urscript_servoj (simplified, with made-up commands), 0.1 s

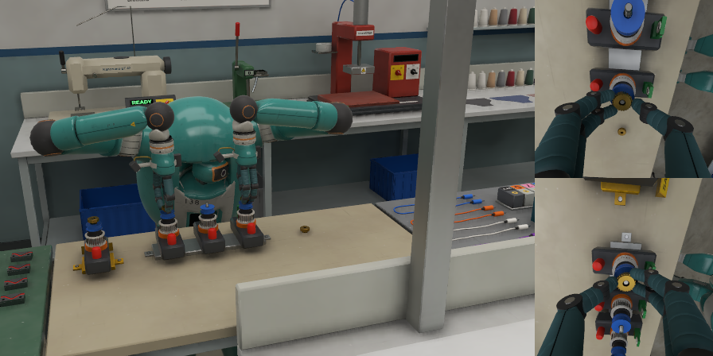R joints 120 70 -65 112 108 -100 -116, 456 -162 135, -1 1 -100, -99 -12 1, 16, tips 0 -16 145, 12 16 146, -12 19 146. L joints 124 52 -66 105 -74 100 -96, 451 52 135, 1 0 -100, -100 -1 -1, 20, tips 0 19 145, 12 -21 147, -12 -16 146. Torso joints 368. Base. Camera 1867 -319 688, -90 28 -33, 30 96 -1
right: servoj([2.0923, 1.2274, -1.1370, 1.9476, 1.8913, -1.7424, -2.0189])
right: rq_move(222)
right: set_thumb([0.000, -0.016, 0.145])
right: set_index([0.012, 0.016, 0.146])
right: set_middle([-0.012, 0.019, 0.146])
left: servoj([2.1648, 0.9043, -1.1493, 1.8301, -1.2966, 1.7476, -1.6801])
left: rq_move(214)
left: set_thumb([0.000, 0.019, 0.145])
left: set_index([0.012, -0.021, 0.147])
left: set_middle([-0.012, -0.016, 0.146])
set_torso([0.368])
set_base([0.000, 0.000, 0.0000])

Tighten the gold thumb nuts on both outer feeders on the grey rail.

right: servoj([2.1240, 1.2375, -1.1669, 1.9530, 1.9048, -1.7265, -1.5535])
right: rq_move(252)
right: set_thumb([0.000, 0.013, 0.128])
right: set_index([0.012, -0.006, 0.136])
right: set_middle([-0.012, -0.006, 0.136])
left: servoj([2.2063, 0.9097, -1.1962, 1.8270, -1.2727, 1.7172, -1.4565])
left: rq_move(201)
left: set_thumb([0.000, 0.023, 0.145])
left: set_index([0.012, -0.025, 0.147])
left: set_middle([-0.012, -0.021, 0.146])
set_torso([0.366])
set_base([0.000, 0.000, 0.0001])
